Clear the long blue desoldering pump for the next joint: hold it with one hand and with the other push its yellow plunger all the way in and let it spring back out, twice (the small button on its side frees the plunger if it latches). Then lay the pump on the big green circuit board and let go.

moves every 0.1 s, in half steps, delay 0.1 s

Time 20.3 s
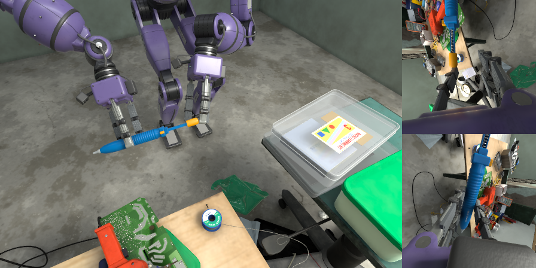C547 R457629365532568434505430429027e372537425 L501626383491574434474562574055e542615492

L430512486e465496479
L434510487e471494481
L438508487e475494481
L444504489e481494483
L451504492e487494486
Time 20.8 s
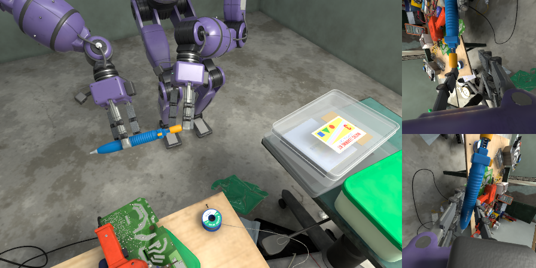C547 R455630364529569434505430429027e372537425 L491629380493574434473563573055e535614489

L457500495e492494488
Le497496488
hold
hold
L498488510
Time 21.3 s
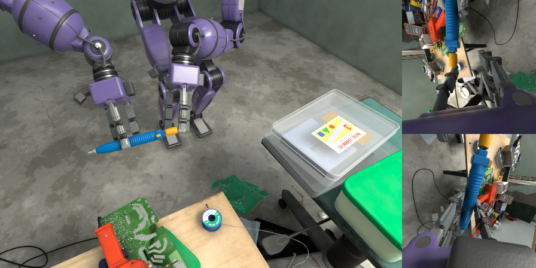C547 R455630364529569434505430429027e372537425 L490630379494575434472563573055e534614488

L528478521e542504513
L535480519e547502513
L537486511e540500508
L534486497500508500500e534498497
L524482484498508504500e528494486
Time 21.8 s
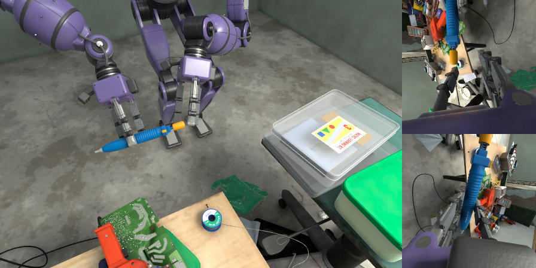C547 R459629365534568435505430429027e372538425 L498626383489574434475562574054e543614491

L514478471498512506500
L504478465497518507500
L486488466496524509500
L466502473493526510500
L441510475493528512500
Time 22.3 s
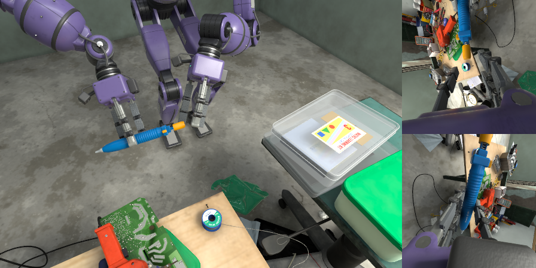C547 R459629365534568435505430429027e372538425 L499621375473571435483563576054e549611484

L425516477495526513500e495490476
L432514480496520509500
L453510487496514505500
L473506493497508503500
L484504497
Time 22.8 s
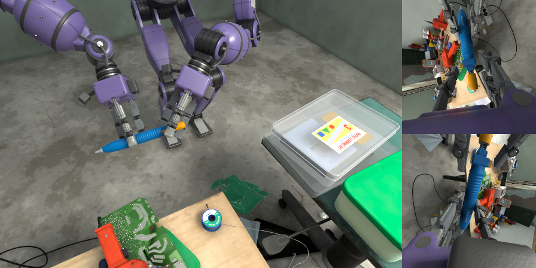C547 R459629365534568435505430429027e372538425 L483624370456565438492566575054e546610480

hold
hold
L500500500
L500500500500500500468
hold
hold
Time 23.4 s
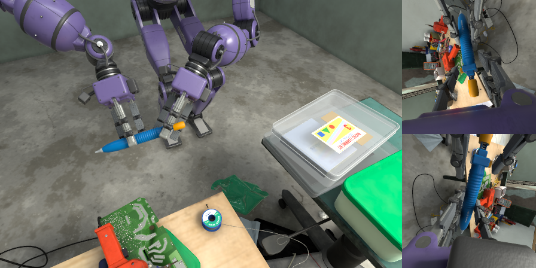C547 R459629365534568435505430429027e372538425 L482625370455565439493566575054e546610480

hold
hold
hold
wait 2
L501500498500500500521
hold
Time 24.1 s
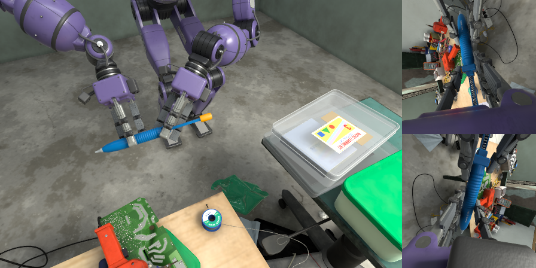C547 R459629365534568435505430429027e372538425 L482625370456565439493566575033e546609479

hold
hold
hold
L499500502
hold
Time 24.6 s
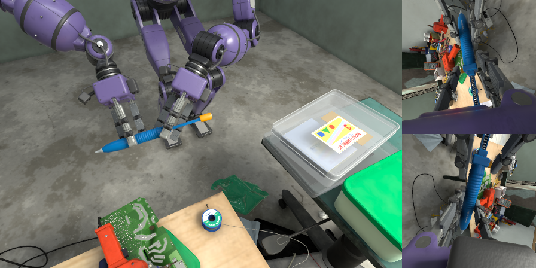C547 R459629366534568435505430429027e372538425 L482625369456565439493566575054e546609479

hold
L505496504
L513490510
L527478522
L542466533
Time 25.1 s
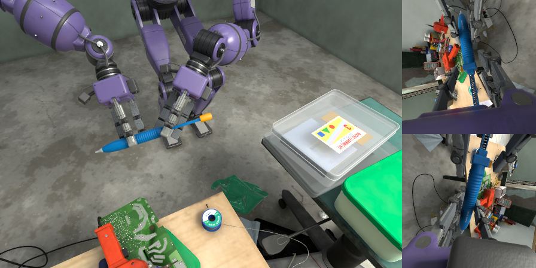C547 R459629365534568435505430429027e372538425 L484623371456565439493566575054e548610481

R500500494502504501500 L556458541e547504527
R503502484506508500500 L567454546e557500529
R505506467517516501500 L577454548e560498532
R507510448526526500500 L584454548e561494535
R510512435534532501500 L586456547502500501500e563492535
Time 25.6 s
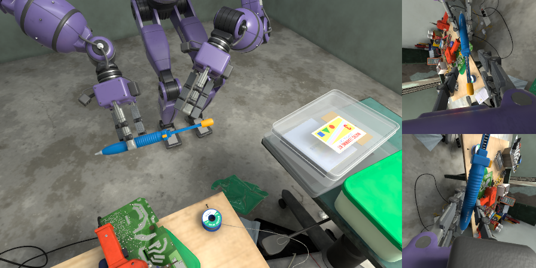C547 R459630360528574438499436423027e376540420 L501611383456565438493566575054e562610490

R511512429537534500500 L583456544e561488535
R511510427539536499500 L571464538
R511510427539538499500 L550474525
R513514427539538501500 L529486514
R513516427539538501500 L513496505
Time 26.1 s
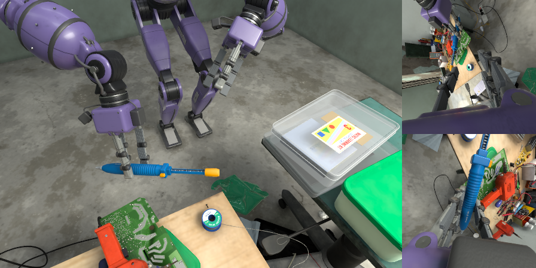C547 R462633340510592462470466411027e392550406 L519602393456565439492565575054e574608497

R514526432537538500500
R511542437535536500500
R508558449530532500500
R506568461523526501500
R501568477514518502500
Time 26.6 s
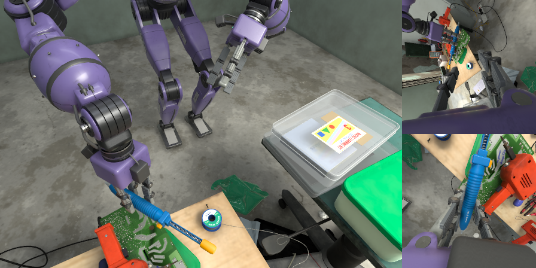C547 R466644324503600494443497418027e422563395 L520602394456566439493565575054e574608497

R498562488506510502500
R493550495
R494538498
R494526500
R498514499
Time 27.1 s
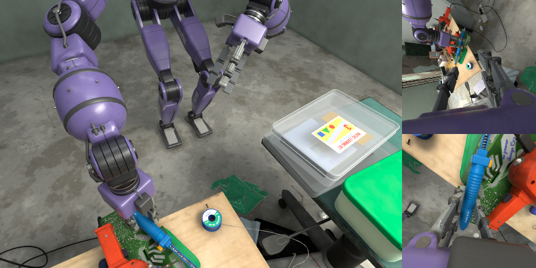C547 R466658322502600499438500422027e432568395 L520602394456565439493565575054e574608497

R498506499
hold
hold
R498502499502500501517
hold
